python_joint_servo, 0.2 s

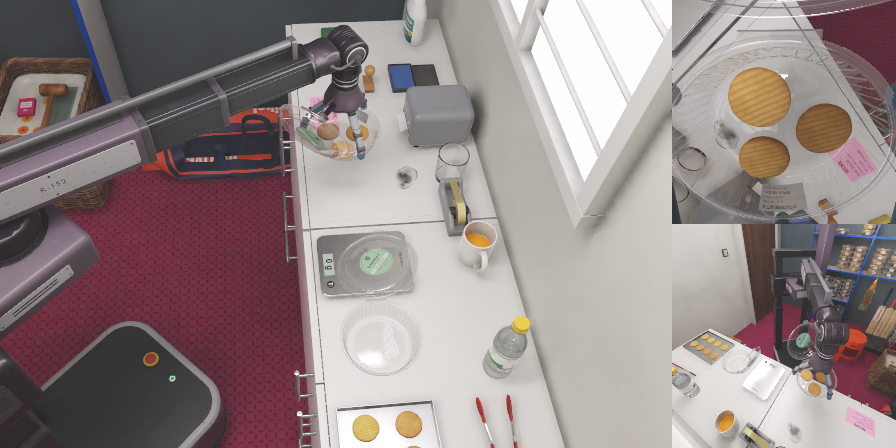R joints 18 136 173 0 -90 -84, 762 -235 200, 0 -1 -100, 40 92 -1, 142, tips 0 -93 139, 80 46 140, -81 45 139. Torso joints 816. Camera -102 -875 1337, 46 34 -82, 63 -77 3
arm.servo_j([0.317, 0.136, 0.173, -0.007, -1.571, -1.474])
arm.gripper.move(0.142)
arm.move_thumb(0.000, -0.093, 0.139)
arm.move_index(0.080, 0.046, 0.140)
arm.move_middle(-0.081, 0.045, 0.139)
torso.move(0.816)

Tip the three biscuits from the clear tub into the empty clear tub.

arm.servo_j([0.357, 0.111, 0.148, -0.026, -1.568, -1.540])
arm.move_thumb(0.000, -0.082, 0.144)
arm.move_index(0.065, 0.038, 0.147)
arm.move_middle(-0.063, 0.035, 0.147)
